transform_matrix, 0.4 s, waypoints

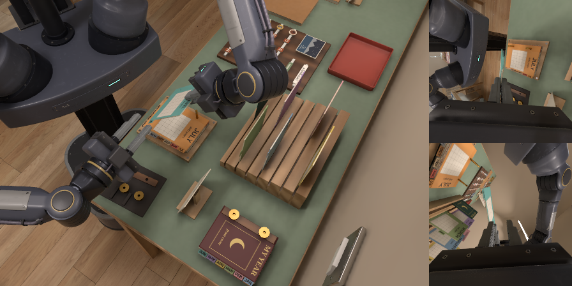R 393 45 1011, -40 92 0, -65 -29 71, 25. L 410 171 1033, -64 -28 -71, 65 29 -70, 2. Base. Camera 827 -42 1654, -41 26 -87, 56 83 -1
right matrix: -0.649 -0.646 -0.402 0.393 -0.283 -0.286 0.915 0.045 -0.706 0.708 0.002 1.011; gripper: 0.025
left matrix: -0.405 0.650 -0.643 0.410 0.914 0.291 -0.283 0.171 0.003 -0.702 -0.712 1.033; gripper: 0.002
base: 0.000 0.000 0.000

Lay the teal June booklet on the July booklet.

right matrix: -0.638 -0.651 -0.410 0.399 -0.289 -0.291 0.912 0.083 -0.714 0.700 -0.002 0.992
left matrix: -0.408 0.649 -0.642 0.411 0.913 0.292 -0.285 0.171 0.003 -0.702 -0.712 1.033; gripper: 0.000
